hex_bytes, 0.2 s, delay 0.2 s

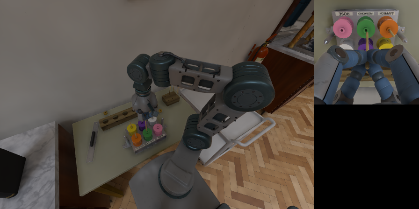R -56 475 338, -2 100 1, -96 -3 29, 0, tips 0 -8 157, 10 0 157, 0 10 157, -8 0 157. Base. Camera 752, 0 76 65, 100 0 0

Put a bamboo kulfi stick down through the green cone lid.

80080684D80A7F07FFFFF800800800800800800800800800800800800800800800
